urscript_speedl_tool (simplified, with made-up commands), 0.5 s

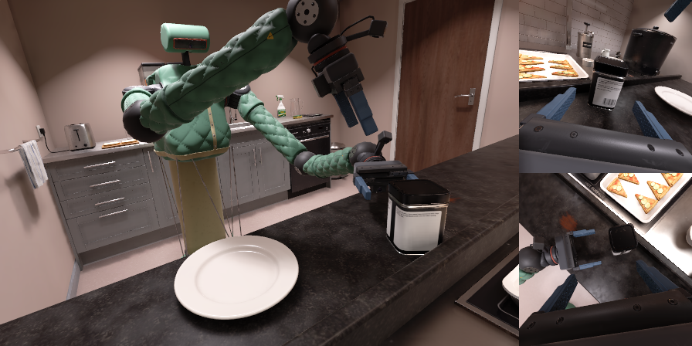R 184 64 488, 40 92 -4, -9 0 -100, 106. L 272 222 515, -9 14 -99, -100 0 9, 102. Camera 290, -3 28 96, 100 9 0

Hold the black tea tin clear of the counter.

right: speedl(in_tool([0.001, 0.000, 0.001, 0.00, 0.00, 0.00]), a=5)
right: rq_move(9)
left: speedl(in_tool([-0.004, -0.001, 0.168, 0.03, 0.00, 0.01]), a=5)
left: rq_move(19)
